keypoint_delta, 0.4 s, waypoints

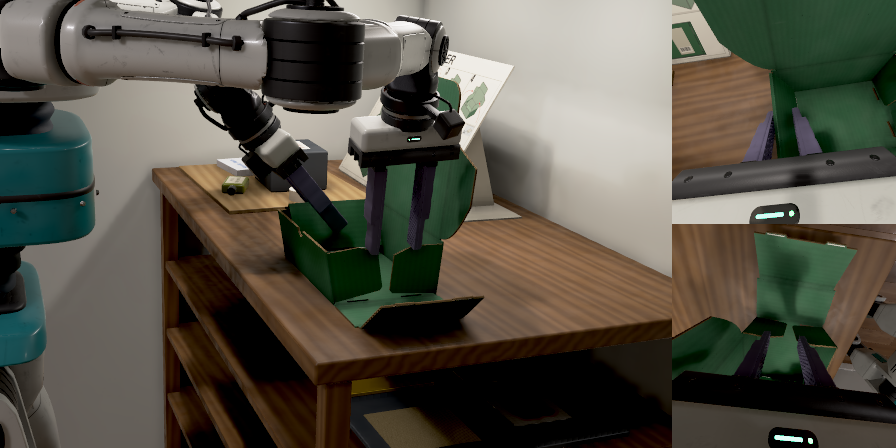R 86 347 1150, -3 97 22, -94 4 -34, 47. L 7 374 1336, 61 77 19, 33 -3 -94, 29. Base. Camera 430, 1 27 96, 100 -3 0

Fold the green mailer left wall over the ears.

R499517500496504496488499492 L504515507487508517491504500 B500500500
